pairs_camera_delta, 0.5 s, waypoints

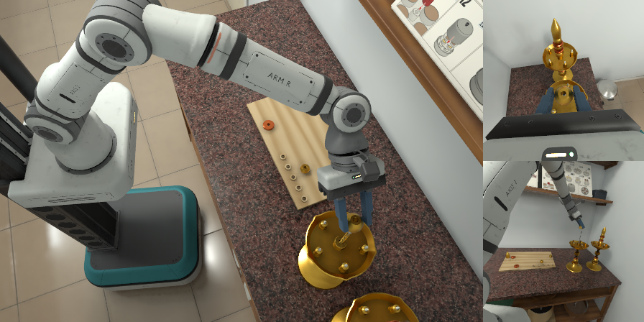R 218 115 711, 20 90 38, -96 26 -12, 37. Base. Camera 1060, -2 -45 -89

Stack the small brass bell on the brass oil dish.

position x=+3 y=+10 z=+5 rotation rx=-0.2 ry=+0.1 rz=-0.2 grip=-12 | base forward=+0 left=+0 turn_left=+0.0
